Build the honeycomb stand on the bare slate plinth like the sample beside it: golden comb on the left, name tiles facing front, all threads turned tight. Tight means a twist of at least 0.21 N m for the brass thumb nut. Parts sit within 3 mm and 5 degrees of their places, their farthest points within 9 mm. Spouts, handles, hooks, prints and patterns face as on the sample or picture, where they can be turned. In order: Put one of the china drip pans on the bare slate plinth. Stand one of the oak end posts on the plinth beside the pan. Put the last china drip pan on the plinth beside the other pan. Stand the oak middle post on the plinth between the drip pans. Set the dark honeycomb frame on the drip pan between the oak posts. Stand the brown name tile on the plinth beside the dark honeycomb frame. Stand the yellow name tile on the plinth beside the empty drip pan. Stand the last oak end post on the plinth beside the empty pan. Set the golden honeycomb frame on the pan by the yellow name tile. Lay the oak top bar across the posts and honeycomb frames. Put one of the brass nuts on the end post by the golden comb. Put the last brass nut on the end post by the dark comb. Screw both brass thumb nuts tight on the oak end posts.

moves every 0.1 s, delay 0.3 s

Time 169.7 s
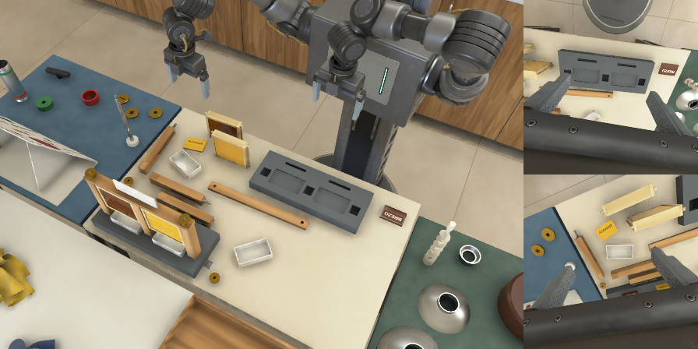C555 R445737494500600500583500444110e452658556 L547727465500600500583500445110e603646433

hold
R500499500 L500499500
R500495500e500495500 L500495500e500495500
R500490500e500490500 L500491500e500490500
R501486500e500486500 L501486500e500486499
R501482500e500482500 L501482500e500482500
R500478500e500479500 L500478500e500479500
R500475500e501477500 L500475501e501477501
R500474500e502477500 L500475501e502477502
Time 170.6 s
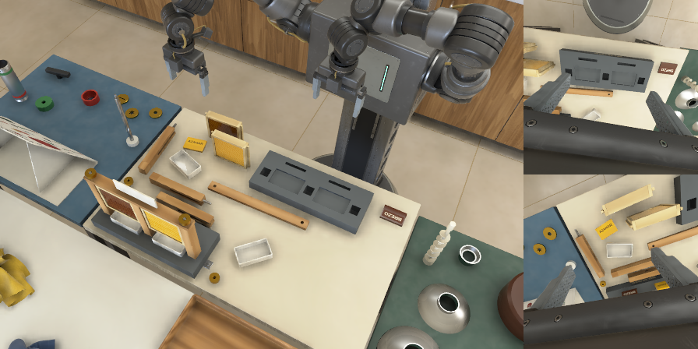C555 R445732494500600500583500444110e452653556 L547722465500600500583500445110e603640433

R500477500e501478500 L500477500e501479501
R501479500e500479500 L500479500e500479500
R500480500e500479500 L500480500e500479499
R500479500e500479500 L500479500e500479500
R500480500e500480500 L500480500e500480499
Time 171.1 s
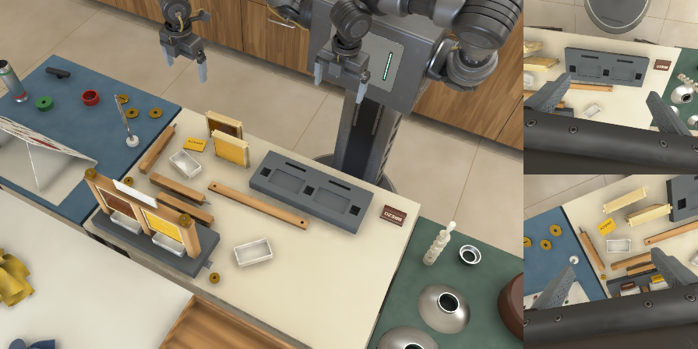C555 R445719494500600500583500444110e453641556 L547709465500600500583500445110e603628433

R501479500e500480500 L501479500e500479500
R500480501e499480500 L501480500e500479500
R500480501e500479500 L500479500e500479500
R500480500e500479500 L500479500e500479500
R500478500e500479500 L500478500e500479500
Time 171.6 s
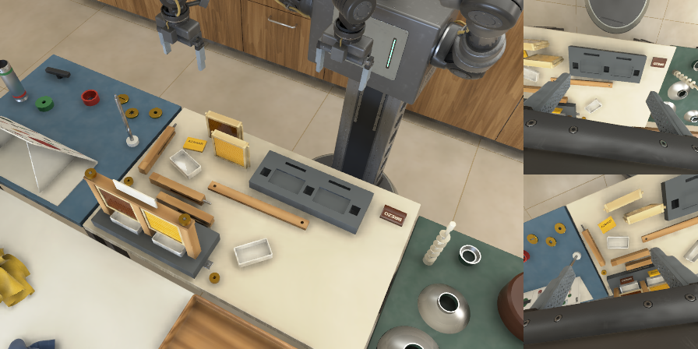C555 R445707494500600500583500444110e453629556 L547698465500600500583500445110e604617433

R500479500e500479500 L500479500e500479500
R501478500e500479500 L500479500e500479500
R501478500e500479500 L501479500e500479500
R500478500e500479500 L500478500e500479500
R500480500e500479500 L500479500e500479500
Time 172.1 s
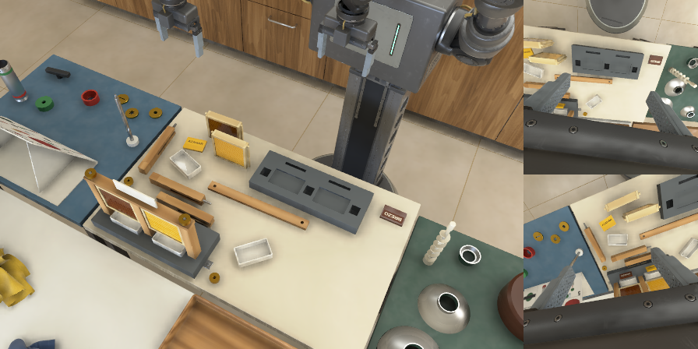C555 R445697494500600500583500444110e453618556 L547687465500600500583500445110e603606433

R500480500e500479500 L500480500e500480500
R500480500e500480500 L500481500e500480499
R500481500e500481500 L501481500e500481499
R500481500e500480500 L501480500e500480500
R501480500e500480500 L500480500e500479500
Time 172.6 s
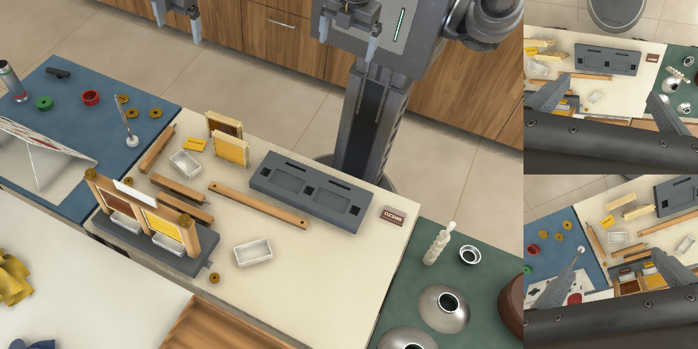C555 R445685494500600500583500444110e453607556 L547675465500600500583500445110e603595433

R501479500e500480500 L500480500e500479500
R500481500e499480500 L500481500e499480499
R500485500e497482500 L500485500e497482497
R500490500e497488500 L500490500e498487498
Le499494499
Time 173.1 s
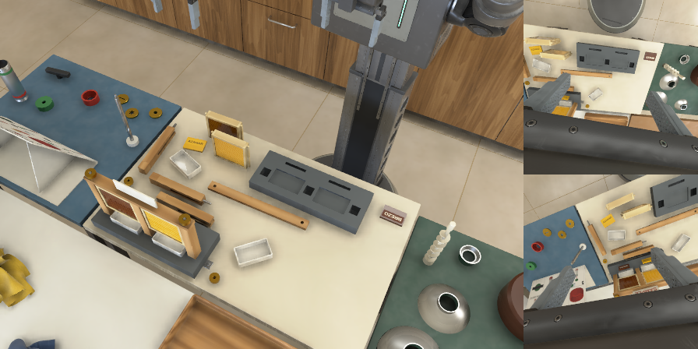C555 R445674494500600500583500444110e453596556 L547665465500600500583500445110e603584433

hold
hold
hold
R501498500
B505500506
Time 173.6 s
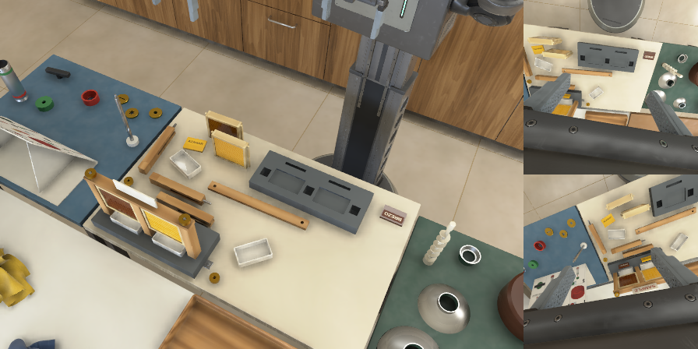C555 R445671494500600500583500444110e452593556 L547661465500600500583500445110e603581432

B518500519
B531501534
R497502491 B536501540
L498502489 B530501532
B515500516
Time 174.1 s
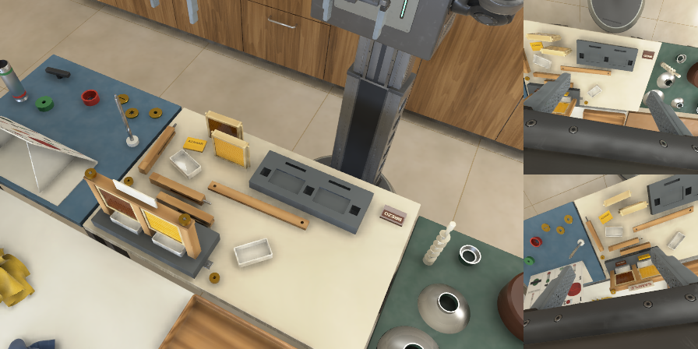C555 R444670484500600499586500448110e447593544 L548661460499600499586500449110e604580428

B503500514
B498500525
B498500539
B499500540
B499500527
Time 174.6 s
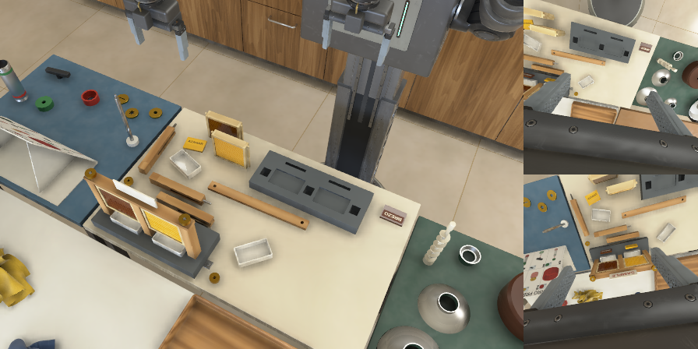C555 R443672458501600501590500456110e442593526 L548662445500600501590500457110e610580424

R498505486
L491505485
R492504497
hold
L504496511
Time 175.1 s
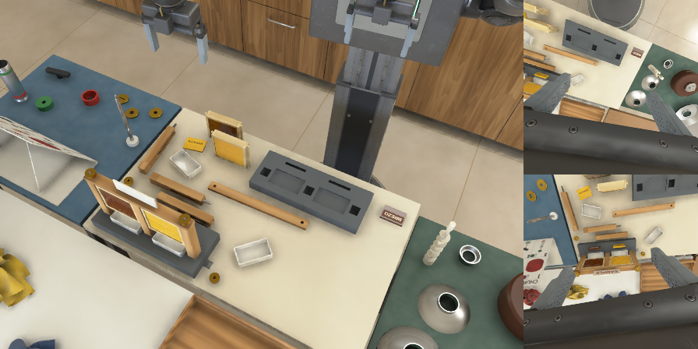C555 R451671449500600501593500464110e443593512 L557662444499600501594501465110e618581426

hold
hold
R499502494
hold
hold
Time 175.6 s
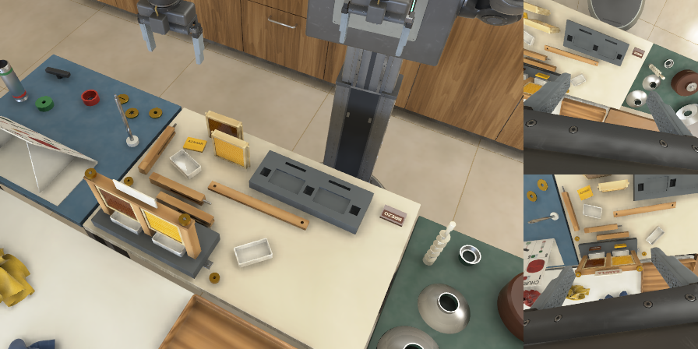C555 R451670452500600500593500464110e443593513 L557661447499600500594500465110e618580426

hold
R501498505
R497497504499500501500
R488498506498499501500
R479499511498499501500e496501520
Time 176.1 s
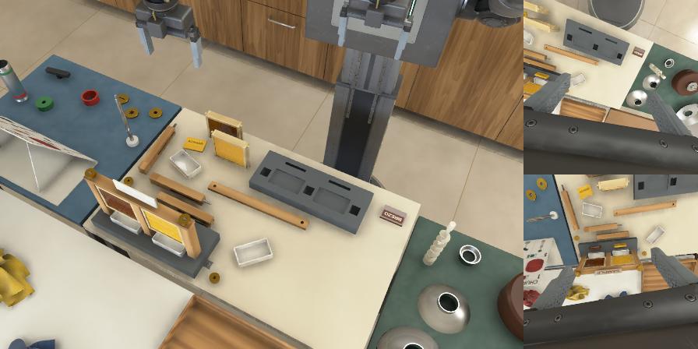C555 R450671452500600500593500464110e443593513 L556661446500600500594500465110e618580426

R472500518497499501500e496502527
R469500525496498502500e494504533
R467501530495497502500e492509538
R467504533495496502500e491513542
R467510535495495501500e490518543
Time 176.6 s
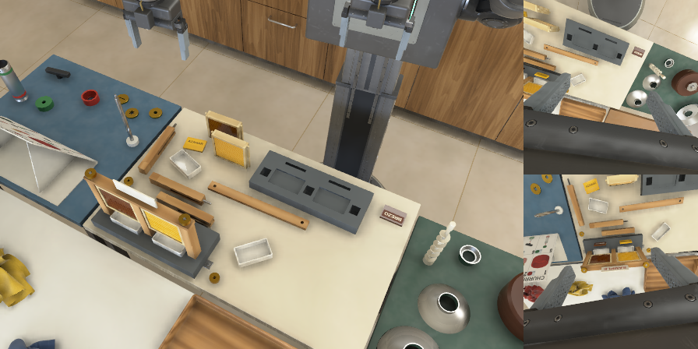C555 R438671458498600495594500466110e440595525 L556661445500600500594500465110e618581426

R468517536495493500500e490523544
R471525536495491500500e490529543
R477531534496490500500e489535539
R484536529496488499500e489539534
R491540523495485498500e489543529
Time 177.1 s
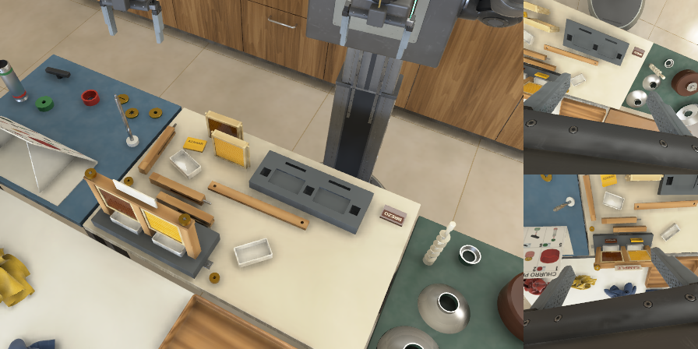C555 R421678477499599484597497477110e434606548 L556661446500600500594500465110e618581426

R498544515495483498500e489545522
R505545507496481498500e489545514
R510546500496480499500e489545506
R514543493496479499500e489543500
R517539488496478500500e490539494
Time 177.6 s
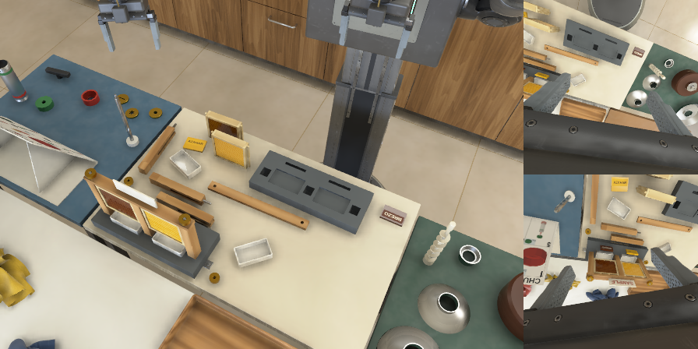C555 R417700487509597476600493506110e428629562 L556661446500600500594500465110e618581426

R519535485496478500500e490537490
R520529483496479501500e491532487
R519524482496480501500e493525485
R518521484496482502500
R514515486497485502500
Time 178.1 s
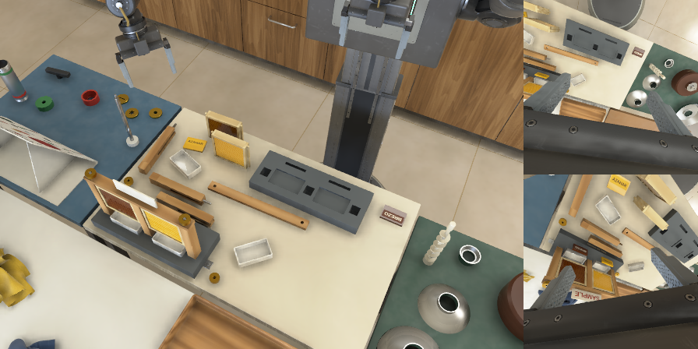C555 R426720481519595474589494545110e423650559 L556661446500600500594500465110e618580426

R512511488498488501500e496513488 Le500500500
R509507491498492501500e498506491
R506504493498494501500
R504502498
hold
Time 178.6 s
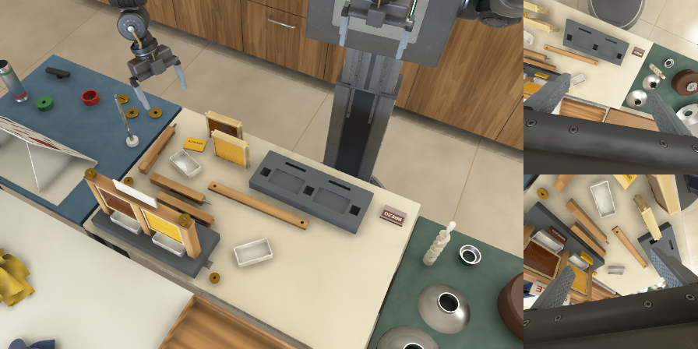C555 R433728474523594475575500567110e421658552 L556661446500600500594500465110e618580426

hold
R499507501502500501468
R499516502503500501500
R499527501503500501500
R499536501503500502500
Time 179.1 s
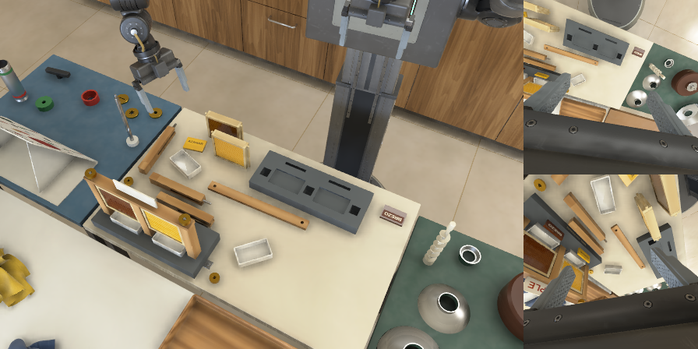C555 R434729474523594476573500568110e421659551 L556661446500600500594500465110e618581426

R500546501
R500553500
R500556500499500500500
R500556500497500499500
R500554500497500499500
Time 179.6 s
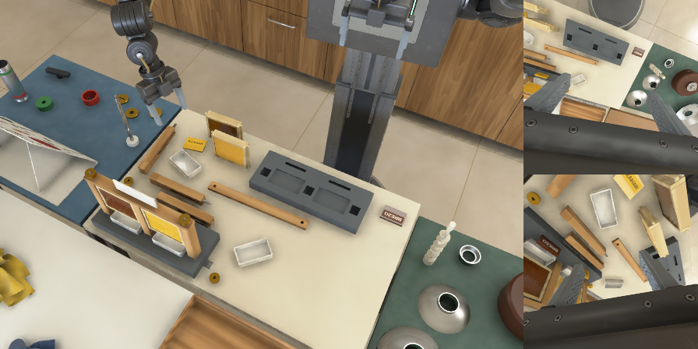C555 R433750474521596480573498569078e420666547 L556661446500600500594500465110e618581426

R500549499
R501541499498501500500
R501532500
R500521500499500500500
R500513500
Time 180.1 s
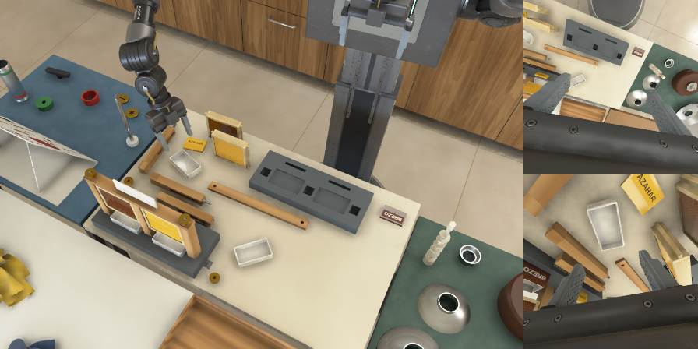C555 R434778474523594476573499569078e422679543 L556661446500600500594500465110e618581426

hold
R501501499
hold
hold
hold
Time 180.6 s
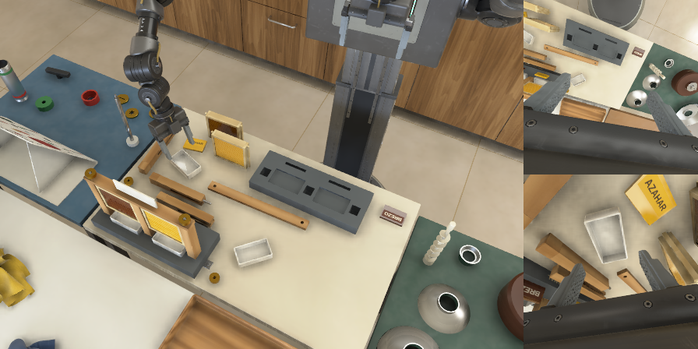C555 R434784474523594475573500569078e423683541 L556661446500600500594500465110e618581426

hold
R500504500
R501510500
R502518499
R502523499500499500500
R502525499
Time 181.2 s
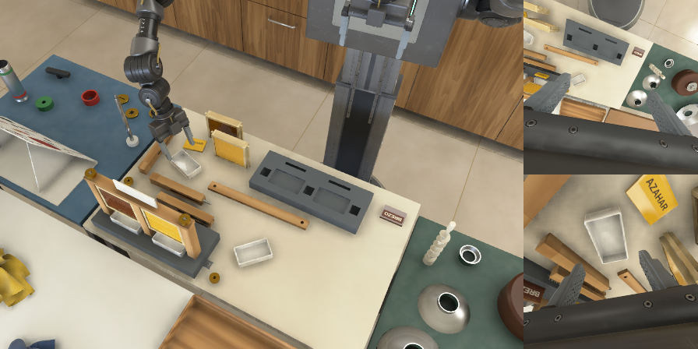C555 R434786473523594475573500569078e423684541 L556661446500600500594500465110e618581426

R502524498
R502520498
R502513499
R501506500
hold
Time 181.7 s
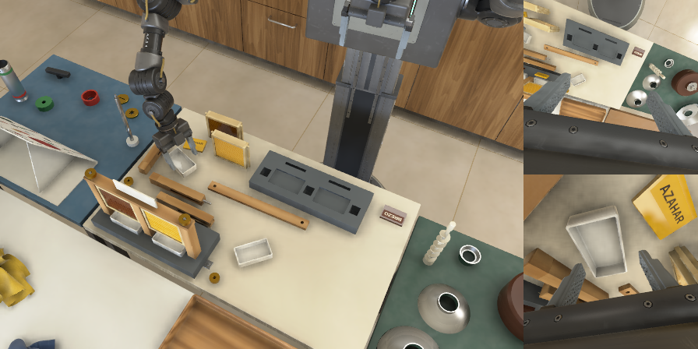C555 R435798473524594476572500569078e426693537 L556661446500600500594500465110e618581426

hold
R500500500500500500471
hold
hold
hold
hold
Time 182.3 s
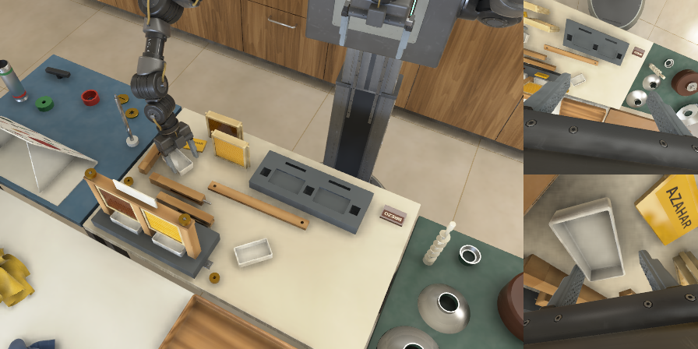C555 R435800473524594476572500569077e426694536 L556661446500600500594500465110e618581426

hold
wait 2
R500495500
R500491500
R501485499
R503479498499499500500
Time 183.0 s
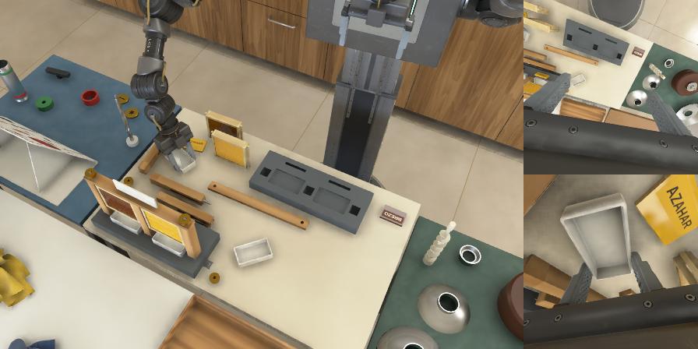C555 R435800473524594475572500569055e426694536 L556661446500600500594500465110e618581426

R507475493498499500500
R514474486497498499500
R523477478495497499500
R530479470494497499500
R536482464493496499500
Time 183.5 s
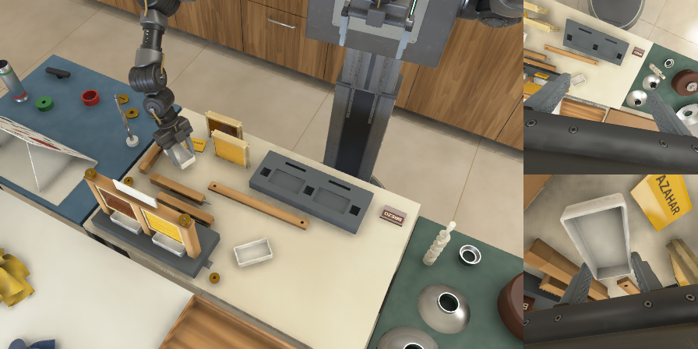C555 R437790471524594474571501570055e424688539 L556661446500600500594500465110e618581426

R540483460491495498500
R543484459491495498500
R543485462492496499500e505514479
R545488469494496500500e506514477
R547492477496495500500e507515477
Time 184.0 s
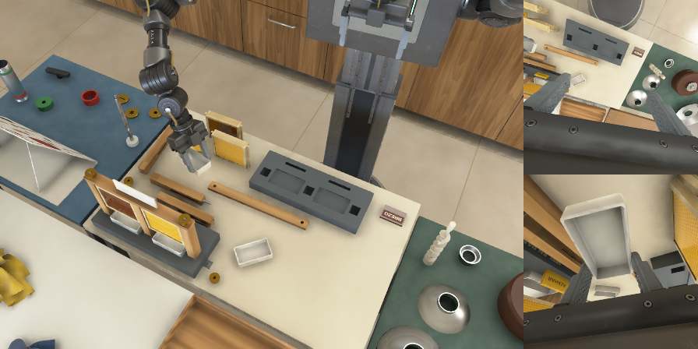C555 R455780453529589464566509574055e425693532 L556661446500600500594500465110e618581426

R551497487500495501500
R553502497503495502500
R555506504506495502500
R557509509508494502500
R558509511508494502500
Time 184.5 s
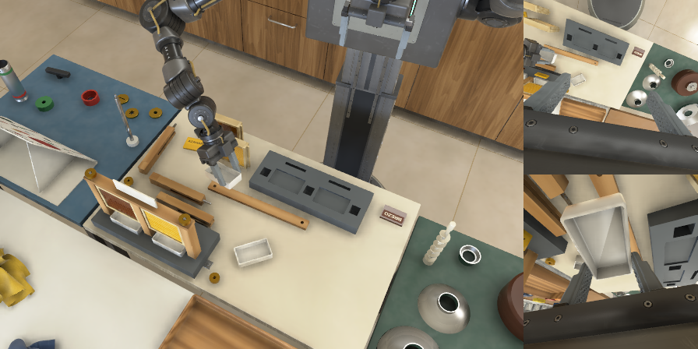C555 R481776441531587461560514579055e430702519 L556661446500600500594500465110e618581426

R556509511508494502500
R552512510508495502500
R544514508507495502500
R532515507505496501500
R523514505503498501500
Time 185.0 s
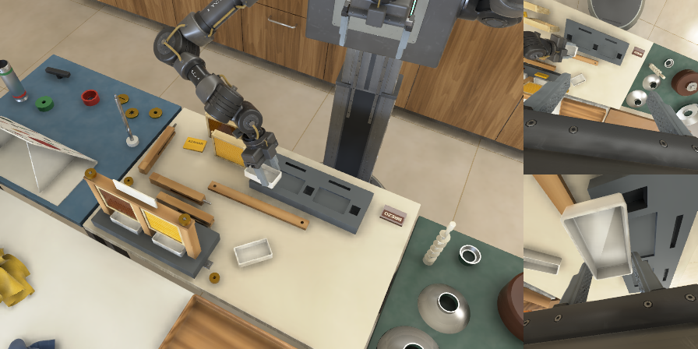C555 R511781446531592476551505586055e443714500 L556661446500600500594500465110e618581426

R512512504
R504509501
R500505500
hold
hold
